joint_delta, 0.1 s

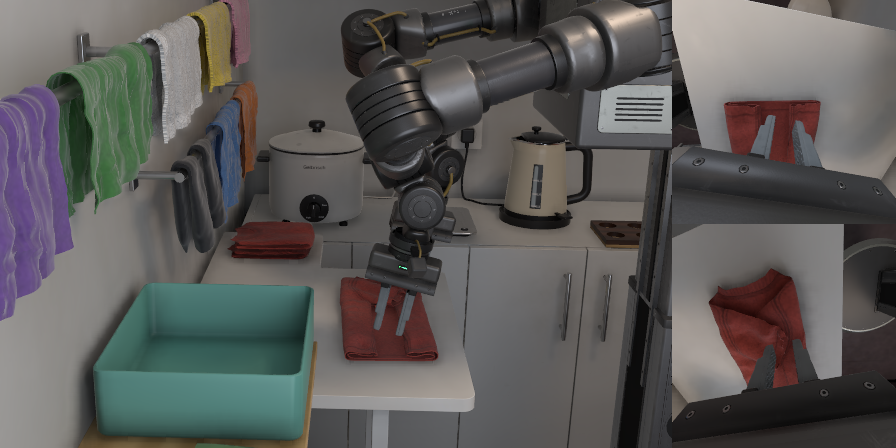R joints 81 -3 -126 116 -66 -33 116, 357 -58 63, 20 1 -98, -98 -3 -20, 25. L joints 77 23 -119 118 -64 -38 83, 402 175 57, 20 -1 -98, 97 -15 20, 25. Torso joints 905. Base. Camera 469 1525 645, 1 -95 -30, -100 -2 1

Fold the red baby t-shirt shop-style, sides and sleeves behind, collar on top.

R522520532485514576453505 L528498511501488574435505
